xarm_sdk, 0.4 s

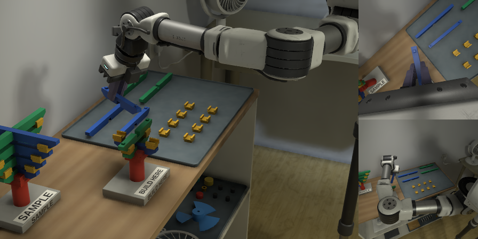R 812 28 188, 30 -28 -91, -76 -65 -5, 13. Base. Camera 647 1374 814, 0 -89 -46, -100 -1 1
arm.set_servo_cartesian([811.6, 28.3, 188.0, -177.1, -24.0, -50.5])
arm.set_gripper_position(100)
base.move(0.0, 0.0, 0.0)

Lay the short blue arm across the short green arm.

arm.set_servo_cartesian([785.8, 107.2, 197.5, -179.1, -22.8, -31.6])
arm.set_gripper_position(1)
